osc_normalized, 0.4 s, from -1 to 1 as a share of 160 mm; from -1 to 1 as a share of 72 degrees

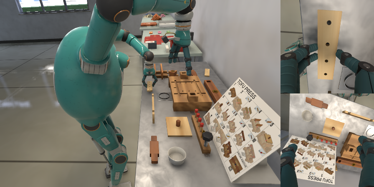R 351 -336 1138, 0 0 -100, 0 100 0, 126, tips 0 -75 146, 12 74 147, -12 74 147. L 386 192 778, 1 1 -100, 95 -31 0, 34, tips 0 26 145, 12 -26 147, -12 -26 146. Base. Camera 9 -963 1418, 21 84 -51, 96 -28 -5

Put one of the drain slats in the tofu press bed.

[0.000, 0.000, 0.000, 0.000, 0.000, 0.000, -1.00, 0.000, 0.000, 0.000, 0.000, 0.000, 0.000, 0.000, 0.000, 0.000, -0.003, -0.005, 0.430, 0.000, 0.000, 0.000, 0.69, 0.000, 0.000, 0.000, 0.000, 0.000, 0.000, 0.000, 0.000, 0.000, 0.000, 0.000, 0.000]
